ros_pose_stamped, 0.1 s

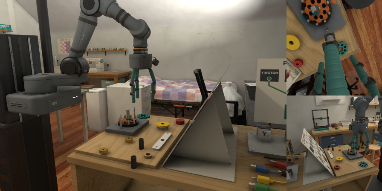R 488 167 116, -1 -1 -100, -97 -25 1, 88. Base. Camera 891 -716 330, -40 90 -20, 92 40 -2
pose: {position: {x: 0.4879, y: 0.1675, z: 0.1162}, orientation: {x: 0.791, y: -0.612, z: -0.001, w: 0.005}}
gripper: {position: 0.0885}
base: {forward: 0.0000, left: 0.0000, turn_left: 0.000}

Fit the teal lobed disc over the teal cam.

pose: {position: {x: 0.4896, y: 0.2024, z: 0.0902}, orientation: {x: 0.814, y: -0.581, z: 0.001, w: 0.001}}
base: {forward: -0.0002, left: 0.0000, turn_left: 0.000}
